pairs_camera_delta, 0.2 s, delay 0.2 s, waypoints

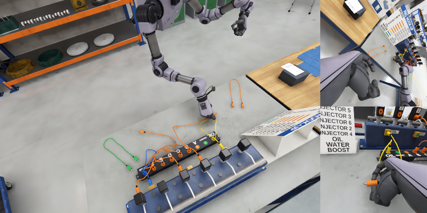R 347 60 1002, 57 47 67, -6 84 -55, 0, tips 13 34 108, 22 55 109, 5 43 65, -12 41 58, -27 38 53. L 527 -536 1104, -83 55 -5, -54 -83 -17, 12, tips 15 -28 109, 23 -65 110, 5 -44 74, -11 -40 66, -27 -38 59. Base. Camera 893, -13 -60 -79

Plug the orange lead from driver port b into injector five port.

R: position x=-59 y=-18 z=-82 rotation rx=+2.2 ry=+5.9 rz=+4.9 grip=-1 thumb thumb_x=+4 thumb_y=+12 thumb_z=-5 index index_x=-1 index_y=-12 index_z=-6 middle middle_x=+0 middle_y=+1 middle_z=-3 ring ring_x=+0 ring_y=+1 ring_z=-2 little little_x=+0 little_y=+1 little_z=-2 | L: position x=+0 y=+0 z=+0 rotation rx=+0.0 ry=+0.2 rz=-0.4 grip=+1 index index_x=+0 index_y=+1 index_z=+0 middle middle_x=+0 middle_y=-1 middle_z=-1 ring ring_x=+0 ring_y=+0 ring_z=+0 little little_x=+0 little_y=+0 little_z=+0 | base forward=+0 left=+0 turn_left=+0.0
